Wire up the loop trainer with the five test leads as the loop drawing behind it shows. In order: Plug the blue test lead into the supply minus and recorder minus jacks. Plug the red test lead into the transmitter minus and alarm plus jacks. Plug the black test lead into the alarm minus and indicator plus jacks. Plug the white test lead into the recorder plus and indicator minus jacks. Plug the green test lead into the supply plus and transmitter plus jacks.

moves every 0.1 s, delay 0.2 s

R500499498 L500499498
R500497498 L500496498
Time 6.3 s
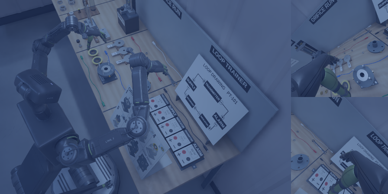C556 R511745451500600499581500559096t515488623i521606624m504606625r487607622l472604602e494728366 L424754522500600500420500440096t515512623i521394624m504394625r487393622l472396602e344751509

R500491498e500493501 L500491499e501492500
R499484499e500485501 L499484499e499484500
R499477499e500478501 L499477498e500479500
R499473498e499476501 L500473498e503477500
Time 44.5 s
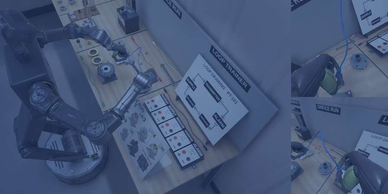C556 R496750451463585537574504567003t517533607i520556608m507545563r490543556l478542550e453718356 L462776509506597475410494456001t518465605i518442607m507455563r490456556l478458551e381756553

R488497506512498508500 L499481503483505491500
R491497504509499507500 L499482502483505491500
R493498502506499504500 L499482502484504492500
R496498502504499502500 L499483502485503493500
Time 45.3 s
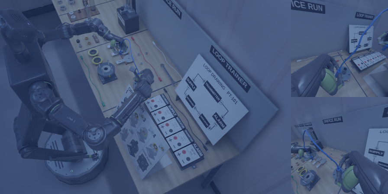C556 R490748455448567553571500570003t517533607i520556608m507545563r490543556l478542550e451724352 L463761509521572434405499469001t517465605i518442607m507455563r490456556l478458551e367762559

hold
L499499499499500500500
hold
hold
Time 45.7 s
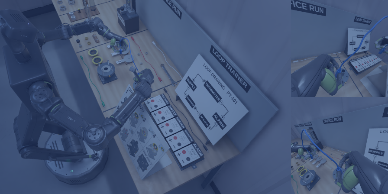C556 R490748455448567553571500570003t517533607i520556608m507545563r490543556l478542550e451724352 L463759509522568430404500470001t517465605i518442607m507455563r490456556l478458551e365763559

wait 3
L498500500
hold
hold
Lt499490495i502511493
B501498500
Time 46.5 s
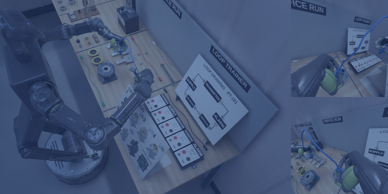C556 R490748455448567553571500570003t517533607i520556608m507545563r490543556l478542550e451724352 L463759509522568430404500470001t517465605i518442607m507455563r490456556l478458551e365763558

B503492502
B506484504
B510476506
B513468507
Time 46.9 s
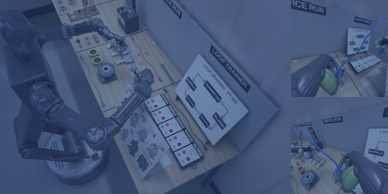C556 R490748455448568552571500571003t517533607i520556608m507545563r490543556l478542550e452724352 L463759509522568430405500470001t516464605i518442607m507455563r490456556l478458551e366763558

B515461508
B517456510
B520451511
B522446512
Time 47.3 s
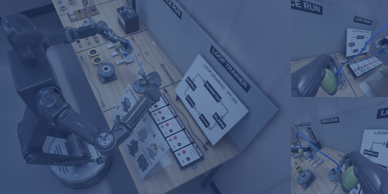C556 R501748448447567551569500572003t517533607i520556608m507545563r490543556l478542550e464725345 L473759501523568430405500468001t515464605i518442607m507455563r490456556l478458551e374763548

B523442513
B524440514
B525439514
Lt502491496 B525439514
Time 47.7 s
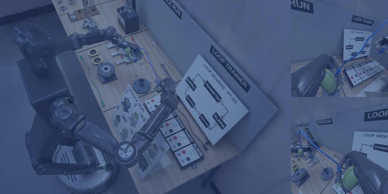C556 R519748437445567549567500574003t517533607i520556608m507545563r490543556l478542550e486724332 L489759490526568431406500465001t515464605i518442607m507455563r490456556l478458551e389763533

B525440514
B524441514
B523444513
B521448512
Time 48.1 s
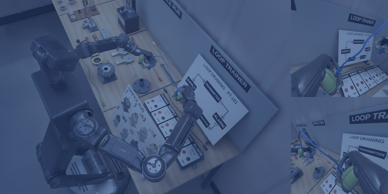C556 R541748425443567547563500577003t517533607i520556608m507545563r490543556l478542550e513724320 L509759476529568432408500461001t516465605i518442607m507455563r490456556l478458551e407763516

B519453510
B516459509
B514465508
B511472507
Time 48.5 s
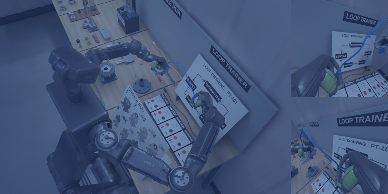C556 R561749416441567545561500580003t517533607i520556608m507545563r490543556l478542550e536724309 L527759465531568433409500458001t516465605i518442607m507455563r490456556l478458551e422763502

B508479505
B505487503
hold
hold
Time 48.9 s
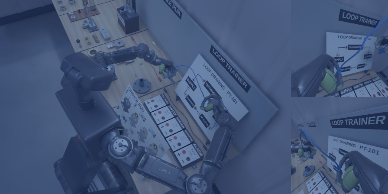C556 R572748411440567544559500581003t517533607i520556608m507545563r490543556l478542550e549724304 L536759460532568434410500456001t516465605i518442607m507455563r490456556l478458551e431763494

hold
B500499500
hold
hold
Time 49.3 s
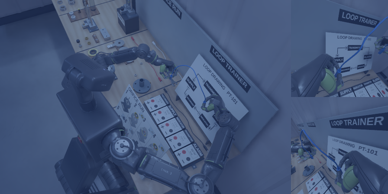C556 R572748411440567544559500581003t517533607i520556608m507545563r490543556l478542550e550724303 L537759460533568434410500456001t516465605i518442607m507455563r490456556l478458551e432763493

hold
Rt501507495
hold
hold
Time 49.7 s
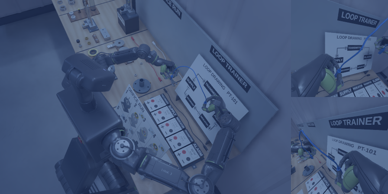C556 R573749410440567544559500581003t517533607i520556608m507545563r490543556l478542550e550724303 L538759459532568434410500456001t516465605i518442607m507455563r490456556l478458551e433763493

hold
hold
hold
hold
hold
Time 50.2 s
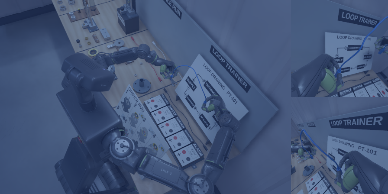C556 R573748410440567544559500581003t517533607i520556608m507545563r490543556l478542550e550724303 L537759459533568434410500456001t516465605i518442607m507455563r490456556l478458551e433763493

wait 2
R495502501 L495502501
R490507503500499500500 L491506503500501500500
R483514507500497500500 L484512506500503500500
R476519510500496500500 L477518508500504500500
R469525513499495500500 L471524510500505500500
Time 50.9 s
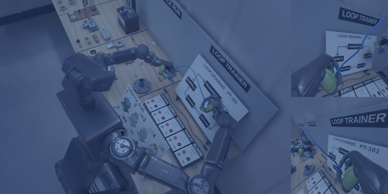C556 R570751411440567543558500582003t517533607i520556608m507545563r490543556l478542550e550725303 L535761460532568434410500457001t516465605i518442607m507455563r490456556l478458551e431764493

R466529514499495500500 L467526511500506499500
R466531514500495500500 L466528512500506499500
R466531514500494500500 L467528512500505500500
R466530514500494500500e504509511 L468528511500505500500
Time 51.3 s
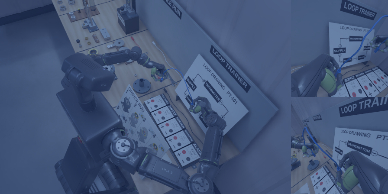C556 R557763416436567538552501586003t517533607i520556608m507545563r490543556l478542550e551728304 L522772464527568432407500464001t516465605i518442607m507455563r490456556l478458551e417766493

R466530513500495500500e504508512 L468528511500506500500
R467530512500495500500e504510514 L470525510500505500500
R468531512499495500500 L474521508500504501500
R472529509 L482514506500503500500
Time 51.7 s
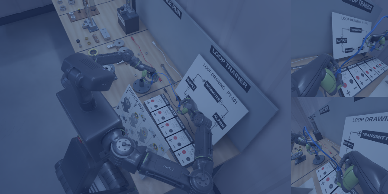C556 R542776422433567532544500590003t517533607i520556608m507545563r490543556l478542550e552733309 L508785469521568430404500471001t516465605i518442607m507455563r490456556l478458551e402766492

R476527506500498500500 L489509503500503500500
R480527504
R483527502
R486523501 L499499499
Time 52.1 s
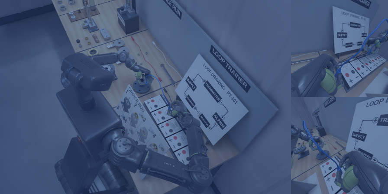C556 R530789426432567529540501592003t517533607i520556608m507545563r490543556l478542550e553738315 L501791471518568429403500476001t516465605i518442607m507455563r490456556l478458551e394766491

R487519501 L499499499
R490514500
R494508500
hold
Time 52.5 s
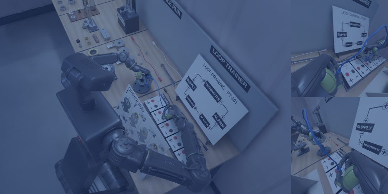C556 R525799426432567529540501592003t517533607i520556608m507545563r490543556l478542550e553743318 L501791471518568429403500476001t516465605i518442607m507455563r490456556l478458551e394766491

R499500499
R500499499
hold
hold
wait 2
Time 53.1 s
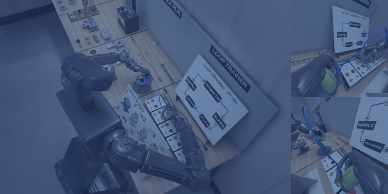C556 R524800426432567529540501592003t517533607i520556608m507545563r490543556l478542550e553744318 L501791471518568429403500476001t516465605i518442607m507455563r490456556l478458551e394766491

hold
R500499499
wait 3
Lt501491497i503512492
hold
R500501499
R500503498501500501500 Lt502491496i497509493
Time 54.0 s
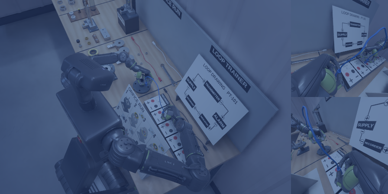C556 R524800426432567529540501592003t517533607i520556608m507545563r490543556l478542550e553744318 L501791471518568429403500476001t516465605i522443607m507455563r490456556l478458551e394766491

R500505498502499503500
R501506498502499503500
R501506498502499503500
R501506497502500503500 Lt502491496i502512493
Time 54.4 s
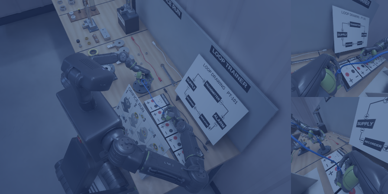C556 R524802426430565529539501592003t517533607i520556608m507545563r490543556l478542550e552747317 L501791471518568429403500476001t515465605i519442607m507455563r490456556l478458551e394766491

R500505498
R500505499
R499504499
R499502499
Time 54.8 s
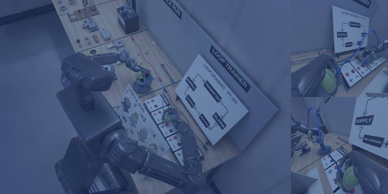C556 R525805426428562531539500592003t517533607i520556608m507545563r490543556l478542550e550752316 L501791471518568429403500476001t516465606i519442607m507455563r490456556l478458551e394766491

hold
hold
R500500499499499498500
R500501499499499497500e505492504
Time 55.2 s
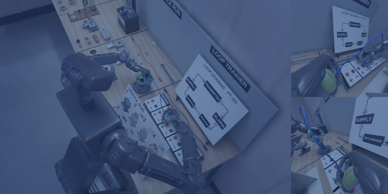C556 R524806426427562531539500592003t517533607i520556608m507545563r490543556l478542550e549753316 L501791471518568429403500476001t516465606i519442607m507455563r490456556l478458551e394766491

R499503500498500496500e506489505
R499504499498500495500t500508494
R499504499t500511492i502484489
R499505499499500498500t500508494i502486491m500500499
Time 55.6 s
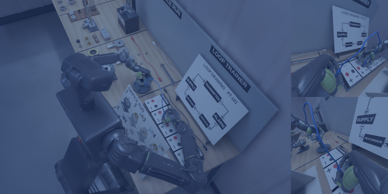C556 R525807426430566529538500592003t518533607i520556608m507545563r490543556l478542550e551750318 L501791471518568429403500476001t516465606i519442607m507455563r490456556l478458551e394766491

R499506499t500511492i502484489
R498507498t500513491i504482487
R498508498t499516489i505480485
R498508498t499518488i505478483m500500501
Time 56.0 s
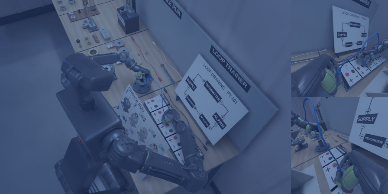C556 R525808426432568528538500592003t519533607i519556608m507545562r490543556l478542550e552749319 L501791471518568429403500476001t516465606i519442607m507455563r490456556l478458551e394766491

R498507498t500520486i506476480
R497506497t499520486
R497506497
Ri506476481
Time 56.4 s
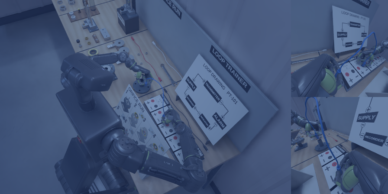C556 R525810426433568528538499592003t520533607i519556608m507545563r490543556l478542550e551750319 L501791471518568429403500476001t516465606i519442607m507455563r490456556l478458551e394766491

hold
hold
R498505498t499511494i503486492
Rt500500499i500499500
R498503498500500501500t500498500i500502500
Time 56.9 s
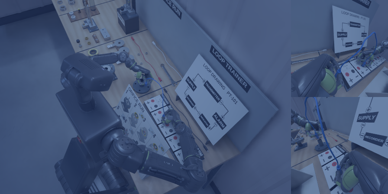C556 R525810426433569528538499592003t520533607i518556608m507545563r490543556l478542550e551750319 L501791471518568429403500476001t516465606i519442607m507455563r490456556l478458551e395766491

R499501499t500495501i500504500
R499499499500500501500t498489500i499513500m500499503r500499502l500499502
R499498499t497489500i498513499m500499507r500496504l500499504
R501495499t498496499i499508499m500498507r500499505l500498508
